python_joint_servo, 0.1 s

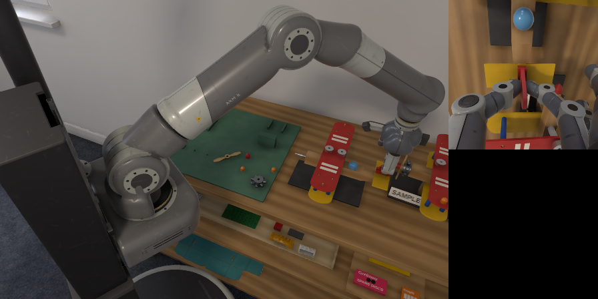R joints 11 52 -10 71 0 62 -74, 742 -186 915, 12 6 -99, 86 50 13, 0, tips 0 -13 175, 30 95 176, 0 10 178, -30 95 176. Torso joints 773. Base. Camera -50 -518 1636, 40 63 -67, 84 -55 -2
arm.servo_j([0.193, 0.908, -0.183, 1.239, -0.003, 1.085, -1.287])
arm.gripper.move(0.000)
arm.move_thumb(0.000, -0.013, 0.175)
arm.move_index(0.030, 0.095, 0.176)
arm.move_middle(0.000, 0.010, 0.178)
arm.move_ring(-0.030, 0.095, 0.176)
torso.move(0.773)
base.move(0.000, 0.000, 0.000)

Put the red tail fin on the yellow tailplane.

arm.servo_j([0.194, 0.914, -0.182, 1.238, 0.000, 1.079, -1.286])
arm.move_thumb(0.000, -0.003, 0.170)
arm.move_index(0.030, 0.094, 0.176)
arm.move_middle(0.000, -0.006, 0.171)
